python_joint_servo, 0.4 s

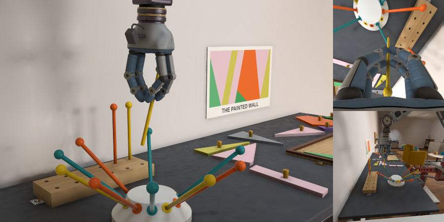R joints 92 39 84 1 54 -26, 255 -650 217, 1 -6 -100, 40 -91 6, 0, tips 18 -6 146, 18 7 146, -18 9 147, -18 -11 147. Torso joints 429. Base. Camera 758 -49 326, -67 -72 -18, -74 68 0
arm.servo_j([1.603, 0.674, 1.460, 0.012, 0.950, -0.450])
arm.gripper.move(0.000)
arm.move_thumb(0.018, -0.006, 0.146)
arm.move_index(0.018, 0.007, 0.146)
arm.move_middle(-0.018, 0.009, 0.147)
arm.move_ring(-0.018, -0.011, 0.147)
torso.move(0.429)
base.move(0.000, 0.000, 0.000)

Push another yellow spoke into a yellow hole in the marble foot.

arm.servo_j([1.817, 0.606, 1.691, 0.343, 0.920, -0.508])
arm.move_thumb(0.018, -0.004, 0.145)
arm.move_index(0.018, 0.003, 0.144)
arm.move_middle(-0.018, 0.002, 0.145)
arm.move_ring(-0.018, -0.004, 0.145)
